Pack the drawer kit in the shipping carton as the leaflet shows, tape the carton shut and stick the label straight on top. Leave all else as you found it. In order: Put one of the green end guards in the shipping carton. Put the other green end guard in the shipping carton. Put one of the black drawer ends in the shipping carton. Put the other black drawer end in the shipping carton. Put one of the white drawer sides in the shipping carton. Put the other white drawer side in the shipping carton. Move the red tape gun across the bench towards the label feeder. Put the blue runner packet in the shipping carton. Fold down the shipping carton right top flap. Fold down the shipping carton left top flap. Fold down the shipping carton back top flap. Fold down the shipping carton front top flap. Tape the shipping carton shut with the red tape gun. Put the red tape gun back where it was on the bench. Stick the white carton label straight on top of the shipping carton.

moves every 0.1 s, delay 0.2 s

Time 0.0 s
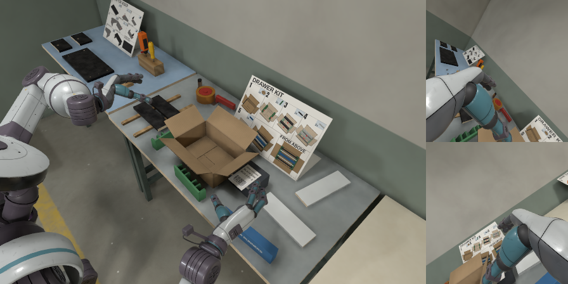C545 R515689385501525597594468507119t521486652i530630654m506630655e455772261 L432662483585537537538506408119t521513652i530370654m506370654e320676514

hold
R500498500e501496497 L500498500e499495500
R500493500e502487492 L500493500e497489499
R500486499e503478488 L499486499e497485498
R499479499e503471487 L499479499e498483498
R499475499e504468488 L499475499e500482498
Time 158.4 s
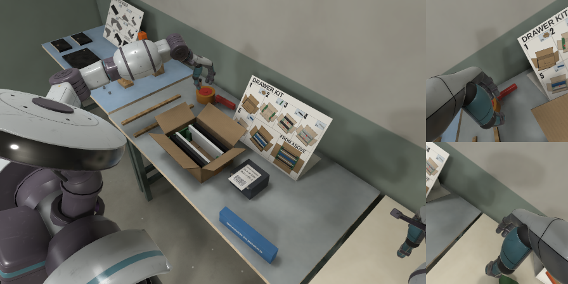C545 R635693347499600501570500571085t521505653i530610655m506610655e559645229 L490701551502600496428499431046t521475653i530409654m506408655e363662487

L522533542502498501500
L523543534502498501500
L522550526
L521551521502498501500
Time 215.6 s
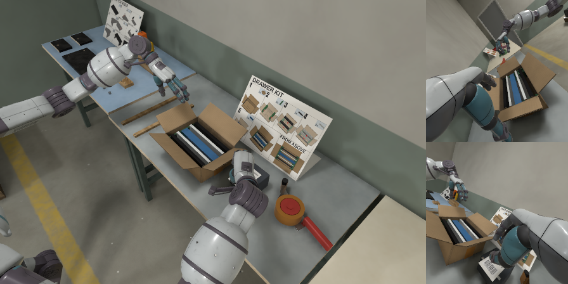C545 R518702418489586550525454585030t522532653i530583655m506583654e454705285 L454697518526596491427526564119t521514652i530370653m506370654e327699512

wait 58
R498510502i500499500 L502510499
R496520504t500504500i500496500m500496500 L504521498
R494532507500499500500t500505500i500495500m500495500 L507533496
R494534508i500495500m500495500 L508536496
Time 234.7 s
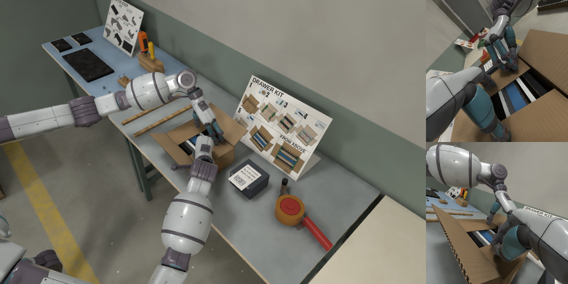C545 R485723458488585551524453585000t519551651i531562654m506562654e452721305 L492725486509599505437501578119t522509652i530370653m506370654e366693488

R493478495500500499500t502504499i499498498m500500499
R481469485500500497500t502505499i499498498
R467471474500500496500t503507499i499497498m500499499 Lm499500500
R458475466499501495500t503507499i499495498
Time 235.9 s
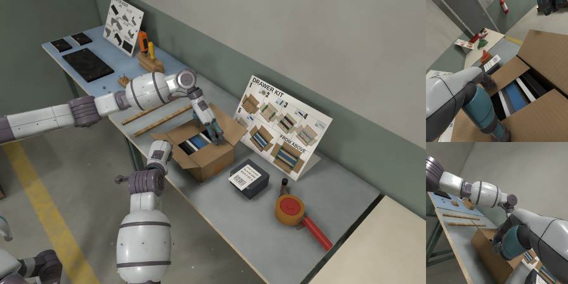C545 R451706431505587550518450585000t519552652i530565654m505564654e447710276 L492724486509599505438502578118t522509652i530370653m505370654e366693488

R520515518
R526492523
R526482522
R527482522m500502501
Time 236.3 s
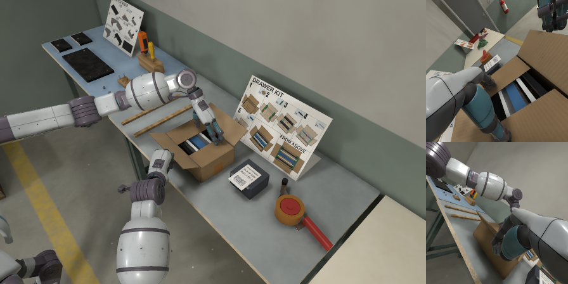C545 R455717434509587549516450585000t519551652i530565655m505563654e444714274 L492724486509599505438502578119t522509652i530370653m506370655e366693488

R531490525 Lm501500499
R533499528 L501504502499500500500
R535507529
R535515530 Lm501500500
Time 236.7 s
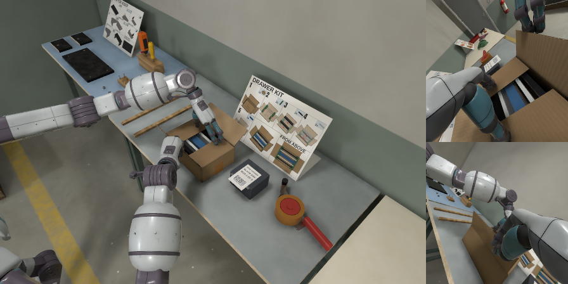C545 R465707442510586550515449585000t520550652i530564655m506561652e449714285 L491724486510599505438502578119t521510652i530370653m505370655e366693488

R533520530
R530514525
R525519520
R521524516
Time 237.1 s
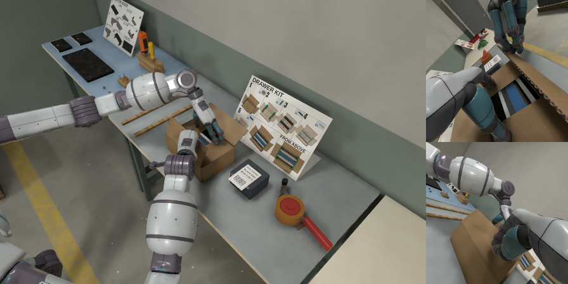C545 R478712453509587549516451586000t520550652i530564655m506561653e453715297 L492724486509599505437502578119t524510652i530370653m507369654e366693488

R517529514
R511524509 Lt500499500
R505515504t502509497i500493497m500498499
Rt503522491i499483492m501493496 Lm500501501
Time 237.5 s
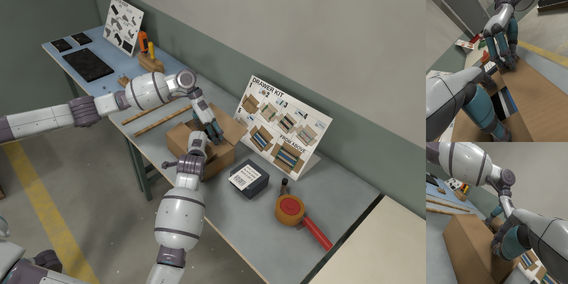C545 R485720459509587549516450585000t521551652i530565655m506563654e453718304 L492724486509599505437502578119t523510652i530370653m506369654e366693488

Rt504528487i498479490m501491495 Lt499499500
Rt504527488
Rt505527488i497480491m501492496
Rt505528488i497478490m501491496
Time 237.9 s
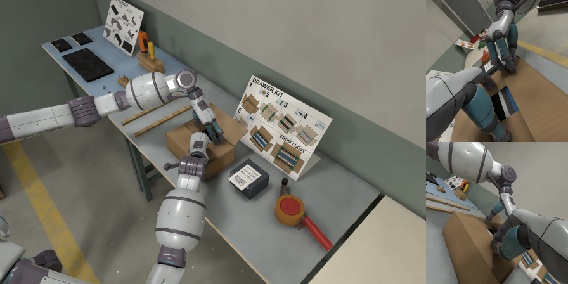C545 R486722460509587549516450585000t520555651i532563654m506562653e452719305 L492724486509599505437502578119t523510651i530370653m506370655e366693488

Rt505526487i499478490m500492496 Lm499501500
Rt504519491i501482492m499494497
Rt503511494i502488495m500497498
Rt502504497i502492497m500499500 Lt499498500
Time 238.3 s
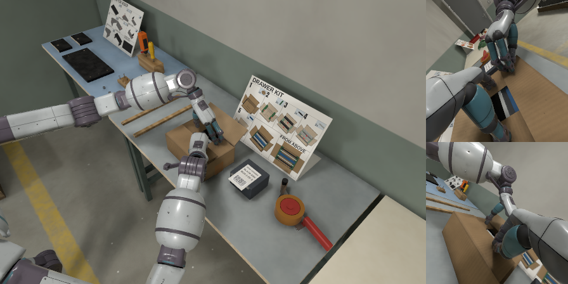C545 R486721460509587549516450585000t519556651i528566655m506562654e452719305 L492724486510599505437502578119t522510651i530370653m506370655e366693488

Rt500496500i498499500m500502501
Rt500494501i499501500m500502501
Rt500497500i499499499
Rt502511495i499489495m500496498
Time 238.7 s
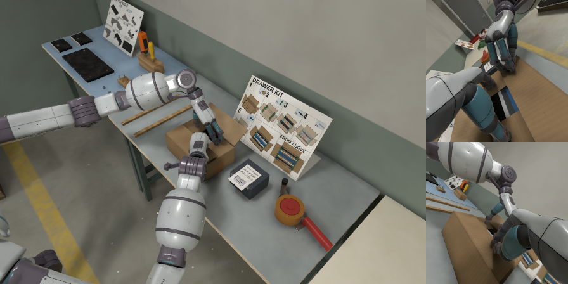C545 R486722460509587549516450585000t520554650i532565655m505564654e452719305 L492724486509599505438502578119t522510651i530370653m506370654e366693488

Rt504523489i499481491m500491495
Rt504526487i499480490m501490495 Lt498499501
Rt504523488i494484492
Rt504515493
Ri501485493 Lt499499500
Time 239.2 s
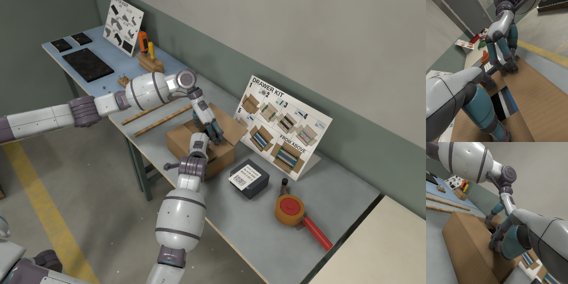C545 R486722460509587549516450585000t520566645i533556651m503562653e452719305 L492724486509599505438502578119t522510651i530370653m506370654e366693488

Rm504489494
Rt508515494 Lm500499500
Ri502484492m504488494
Rt507510496i502486494m504490495
Rt506504498i503491497m504492496
Rt505497501i504495499m503494497 Lm501500500
Rt503491503i504500501m503496498
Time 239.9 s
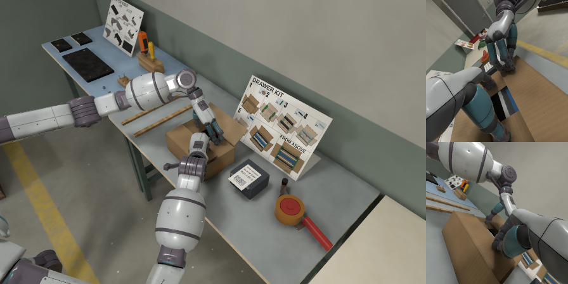C545 R486722460509587549516450585000t516568645i527559652m502565655e452719305 L492724486509599505437502578119t522509652i530370653m506370654e366693488

Rt500485505i501505503m501500500
Rt499484505i501506503 Lt500499500
Rt498485504
Ri502505502
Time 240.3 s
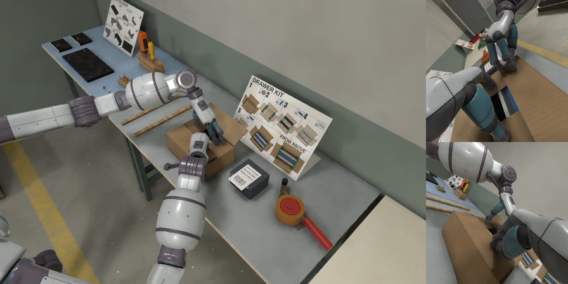C545 R486722460509587549516450585000t519565645i533559653m504564655e452719305 L492724486509599505437502578119t522510652i530370653m506370654e366693488

Rt497486504i502506502
hold
Rt497486504m500501501 Lm499500500
Ri502507502 L499498502500499500500t499493503i500505501m499507501
L499486503500497500500m499508501
L499478505499494500500i500504501m500508501
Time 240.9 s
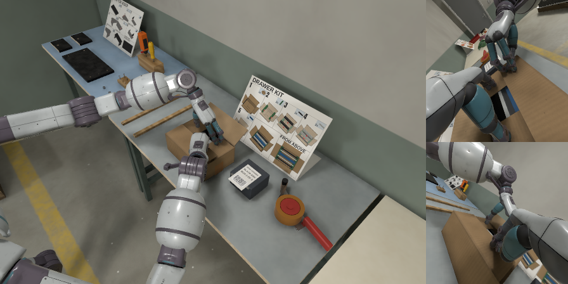C545 R486722460509587549516450585000t519563644i533558654m504563654e452719305 L492724486509599505437502578119t522510651i530370653m506370654e366693488

Rm500502501 L499479508498488500500t500499501m500503500
L499485511498483501500t500504499m500499499
L499489512498481501500
Rt496476505i503511504m500503501 L499489512498481501500
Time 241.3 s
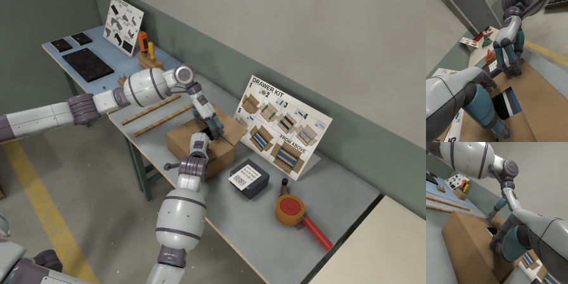C545 R486722460509587549516450585000t519562644i533557653m504563654e452719305 L492718488509600505431503572107t521504654i530376655m505378655e365691490

Rt496479505 L498491512498481500500
L499490512498481500500t500501500
Rt496479506 L498490512498481500500
Rm499504502 L500489511498481501500e491496508
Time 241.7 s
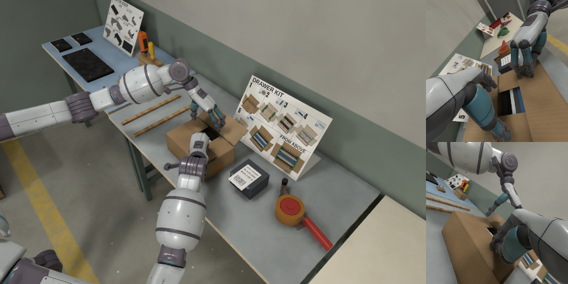C545 R486722460509587549516450585000t519560643i533557653m504562654e452719305 L491713493506600504414503551111t521508653i530376655m505376654e361692494

L500491512498481501500
Rt500488503i499500500m500501501 L503491515498481501500
Rt502503499i497488496m501494497 L508494517499481501500
Rt504517494i496479491m502489494 L515495520499481501500
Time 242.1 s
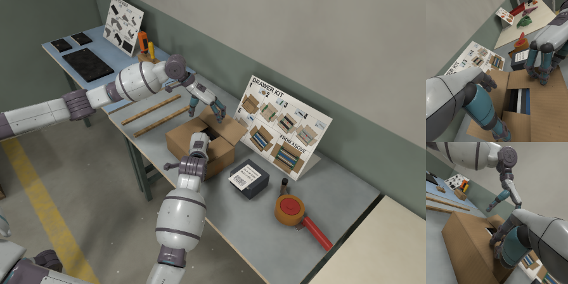C545 R486722460509587549516450585000t517547647i536567656m504566655e452719305 L491709498503600502404503526112t521508653i530376655m505376654e358690497

Rt505523492i496478490m502489494 L522496523499481500500
Rt504517495i496491495 L525496525499482500500
Rt503508498i499496498m501495498 L524498522499485500500
Rt503502500i501497499m501497499 L520499517500489500500
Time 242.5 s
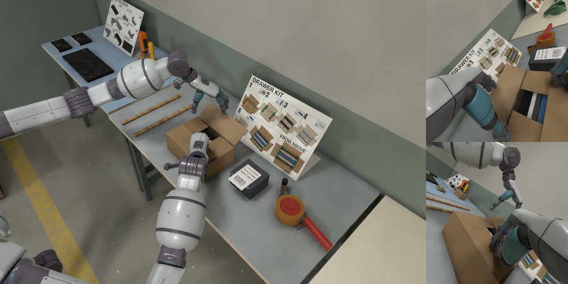C545 R486722460509587549516450585000t518554645i533553651m505561653e452719305 L496707505501600500400501500112t521508653i530376655m505376654e362686495

Rt501495502i499505502m501499500 L511500509
Rt500488504i499508503m500501501 L504500503
Rt500485504i500509503m500503501
Ri500506502
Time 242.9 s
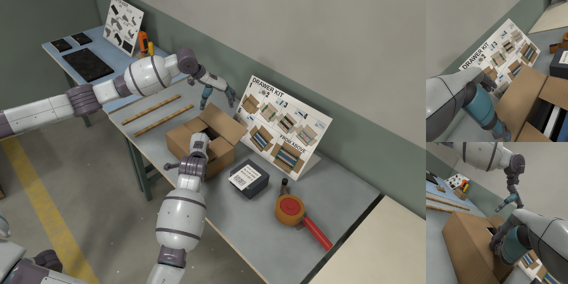C545 R486722460509587549516450585000t518554646i534556652m505561653e452719305 L504706512500600498401500484112t521508653i530376655m505376654e369679489

Rt501498501i499496499m500498499
Rt503513496i498485493m501493496
Rt505523491i497479489m501489494 L501501499
Rt505521492i496485491 L502501500
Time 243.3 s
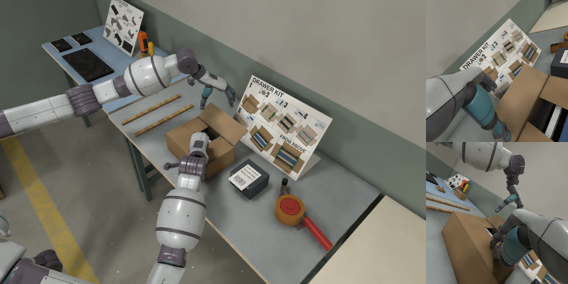C545 R486722460509587549516450585000t518548647i533563655m505563654e452719305 L503706512501600499401500484112t521508653i530376655m505376654e369680489

Rm502492496
Rt508518493i503483491
Rt508514495i503486493m502494497
Rt507507498i504491497m501496498
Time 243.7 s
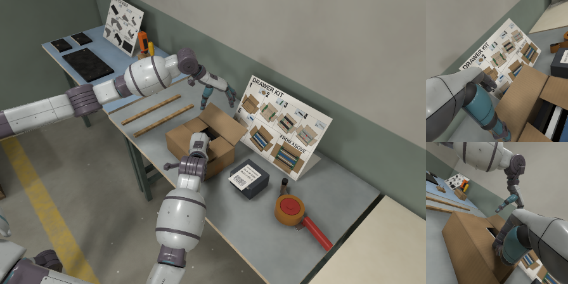C545 R486722460509587549516450585000t515554646i526558652m504561653e452719305 L504706512501600499401501484112t521508653i530376655m505376654e369680489

Rt506500500i505496499m500498499 L500501500
Rt504493503i504501501m500501501 L500509497
Rt502486504i501507503m500503502 L501520494
Rt502489504i500505502m500502501 L500529495
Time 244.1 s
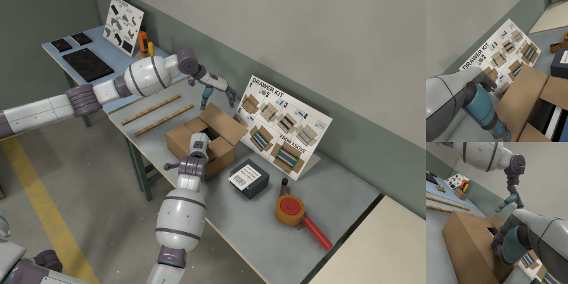C545 R486722460509587549516450585000t517553647i531558653m505562653e452719305 L504706512501600499401501484112t521508653i530376655m505376654e369680489

Rt503503499i499493496m501496497 L499529497500501500500e494514502
Rt504518493i498481490m501491495 L492520493
Rt505522491i498481490m501490495 L485507486
L480494483
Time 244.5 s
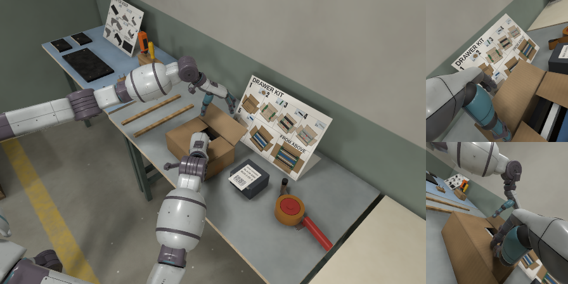C545 R486722460509587549516450585000t519549648i532561654m505563654e452719305 L504716510501600499401500484112t521508653i530376655m505376654e368685489

L479488484
Rt508520492i503480490 L480486482499501501500
L480489481499503502500i501508502
Rt508520493 L479491480499505502500i502510503
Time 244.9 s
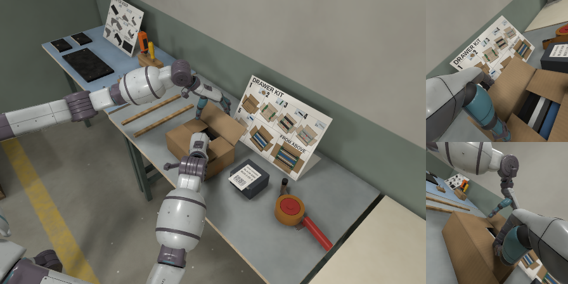C545 R486722460509587549516450585000t517552647i526561653m504560653e452719305 L497714505502600500401502484115t521508653i529370653m505376654e360691494

L478493480500507501500i502510503
Rt507520492m502492495 L478496480500509501500i502508502
L479500479499509501500
L480505479499509501500e485508508
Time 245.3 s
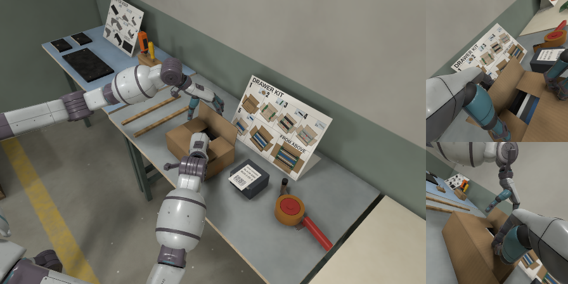C545 R486722460509587549516450585000t518554648i529561653m504560653e452719305 L489709498502600500401502488112t521508653i529376655m505376654e354694499

L480510480499509501500i501501500
L482515483500509501500i501500500
L484519487499508501500
L488519494499506501500i502502501
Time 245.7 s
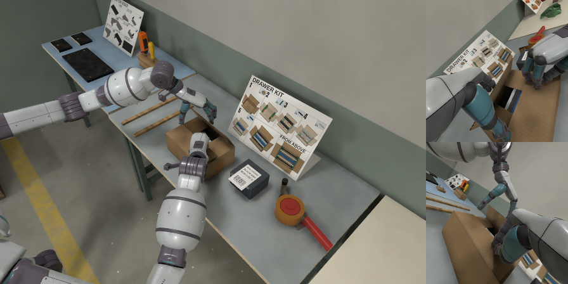C545 R486722460509587549516450585000t518554648i529561653m505561653e452719305 L480711490502600500400502500111t521508653i529378655m505376654e347698502

L491519502499504501500
L494518507i503504501
L494519509500502501500
L494519511
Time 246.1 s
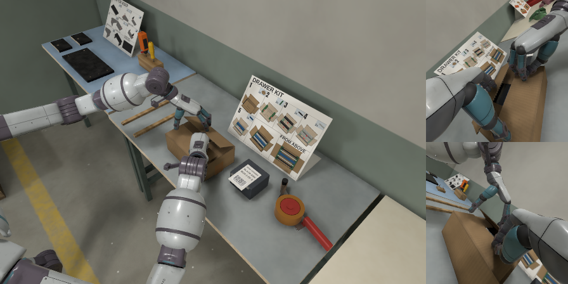C545 R486722460509587549516450585000t518554648i529561653m505561653e452719305 L475717487503600499400503508113t521509653i530374654m505376654e342703503

L495518512500501501500i499505502
L496515509i498505501
L498511507500500502500i498503501m500502501
Li498503500
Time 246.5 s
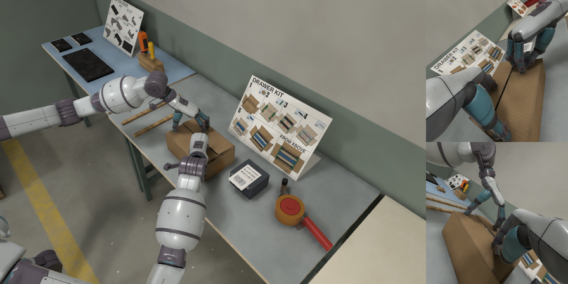C545 R486722460509587549516450585000t518554648i529561653m505561653e452719305 L473722490504600499401504510112t522508653i532377655m506374654e338706504

Lt497502499i498501500m500503501
Lt496502499m499504501
R502496500500501500500t507518493i500482491m501494496 Lt495503499i499499500
R508486497499502500500t505503499i500498497m501505499 Li500499500m499505501
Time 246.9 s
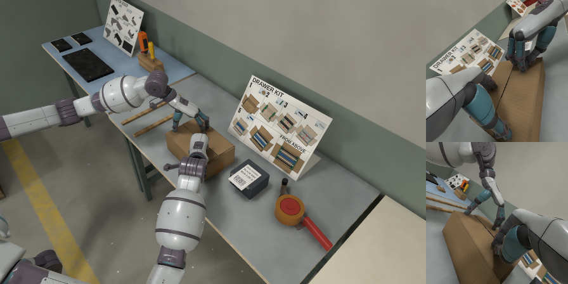C545 R486722459509587549516450585000t518554648i529561653m505561653e452719305 L472722490502600499401502510110t524507654i530379655m507373654e339706504

R518480491498504501500t503481504i501520501m500522502e508485496 Lt494503499i500498500
R532486481496507503500t503470505i502529502m500523502e508482490 Lm498506501
R543498472495510504500i501525502m500522502
R550503468494511504500i501514500m501512500 Lt495502499i501499499m498507501
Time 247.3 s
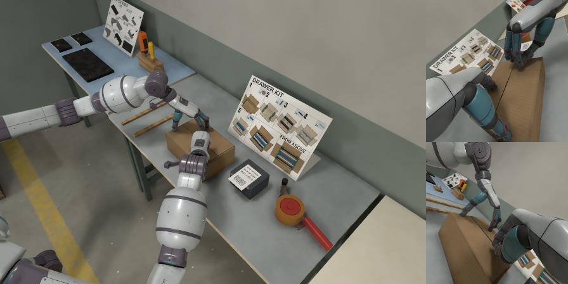C545 R489717458510587548518451585000t519552648i529566653m505569653e454717304 L472722490502600499401502511113t523508653i529377655m507373654e338706504

R550504468494511504500 Lt495501499
R550503469494512504500i500501500 Lt495501499m499507501
R549503469494512504500t501500500
R549503469494512504500 Lt495500500
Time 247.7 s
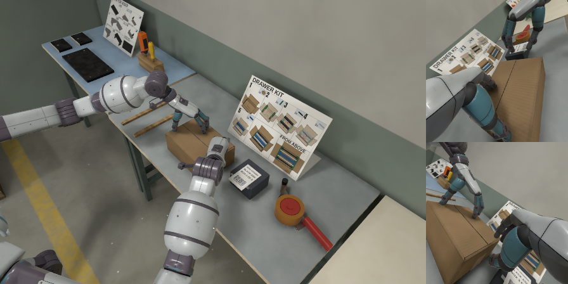C545 R507717444511591540533459585046t521524653i530592655m506591654e455711299 L472722490502600499401502510113t522509653i530376655m505375654e338706504

R550503469494512504500e505485496 Lt495500500
R550504469494511503500e506485498 Lm500506502
R550503469493511503500 Lt496499500
R549504469493512504500
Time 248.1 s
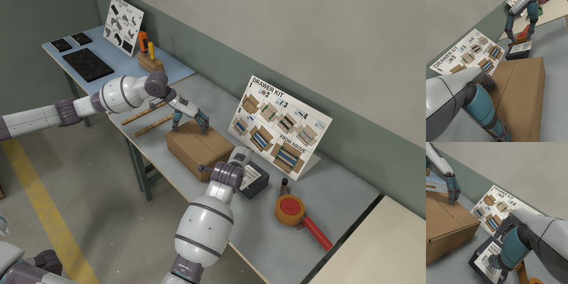C545 R526718431511594531549468581047t522524653i530591655m506591654e457706296 L472722491502600499401502510114t520510653i530376654m505375654e338706504

R550503469494512504500 L500510504m500506501
R550504469494512503500 Lt497499500
R550503469494512503500
R550503470493512503500 Lm500506500
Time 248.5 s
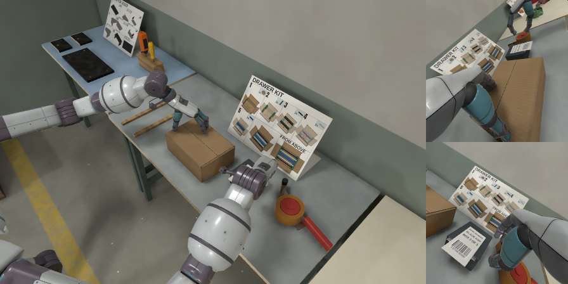C545 R546719417509597522563477574047t522524653i530591655m506591654e459701298 L472722491503600499401503510113t521509653i530376654m506376655e338706504

R550504470493512503500e509483517
R550504470493511503500e509481520 Lt497498499
R550506469494512503500e509481524
R548512471493513503500
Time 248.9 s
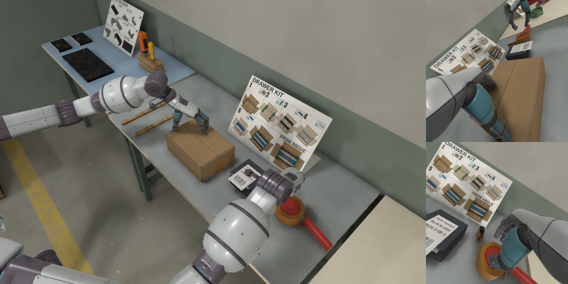C545 R565720403506599513575487565047t522524653i530591655m506591654e462696304 L472722491503600499401503510113t521509653i530376654m506376655e338706504

R540520477493513503500 Lt498497500
R526527487494510503500 Lt498496501m500505501
R512527495495507501500
R504518500497504500500 Lt498495502
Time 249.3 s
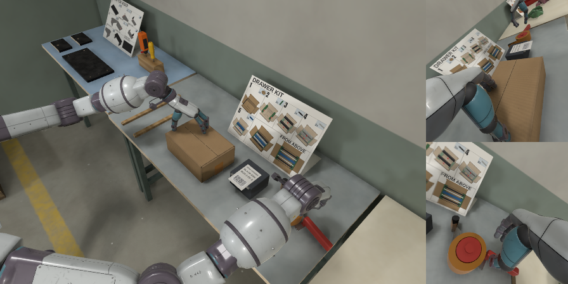C545 R581723391502600505584496554047t522524653i530591655m506591654e466689315 L472722491502600499401503510114t520510652i530376654m506376654e338706504

hold
hold
Lt498495501
Lm500505501
